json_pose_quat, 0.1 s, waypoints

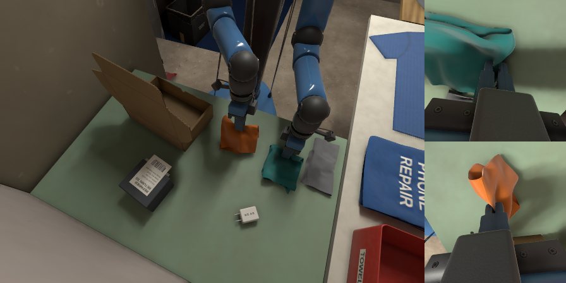R 569 165 100, 13 11 -98, 99 2 14, 3. L 550 345 16, 11 0 -99, -99 -4 -11, 9. Base. Camera 944 262 702, -41 -23 -88, -44 90 -2
{"right": {"position": [0.569, 0.165, 0.100], "rotation": [0.010, 0.693, 0.716, 0.087], "gripper": 0.003}, "left": {"position": [0.550, 0.345, 0.016], "rotation": [0.039, -0.719, 0.693, -0.038], "gripper": 0.009}, "base": [0.000, 0.000, 0.000]}

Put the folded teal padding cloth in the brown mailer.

{"right": {"position": [0.572, 0.166, 0.112], "rotation": [0.008, 0.693, 0.716, 0.083], "gripper": 0.000}, "left": {"position": [0.549, 0.345, 0.015], "rotation": [0.041, -0.718, 0.694, -0.040], "gripper": 0.000}}
